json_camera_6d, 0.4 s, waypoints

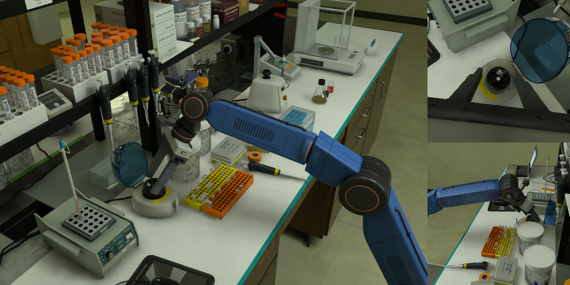R -184 118 1234, -52 80 29, -32 -50 80, 76. Camera 1772, -1 -84 -55
{"arm": {"position": [-0.184, 0.118, 1.234], "rotation": [-0.790, -0.326, -0.519, -0.320, -0.502, 0.803], "gripper": 0.076}}

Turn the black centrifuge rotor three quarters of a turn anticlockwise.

{"arm": {"position": [-0.183, 0.115, 1.234], "rotation": [-0.779, -0.625, -0.058, 0.357, -0.518, 0.778], "gripper": 0.076}}
